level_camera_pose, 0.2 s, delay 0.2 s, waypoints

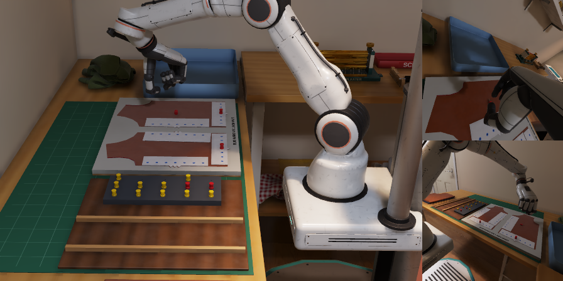R -146 691 1684, -1 100 1, 68 0 74, 7, tips 25 45 153, 26 85 155, 9 61 104, -14 57 92, -30 56 83. Base. Camera 785, 0 46 89, 100 -1 0
R463673671499600501568500574007t500500500i500500500m500500500r500500500l500500500 B500500500

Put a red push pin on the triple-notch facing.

R465674671500600500578500563004t500502500i500499500 B499500500
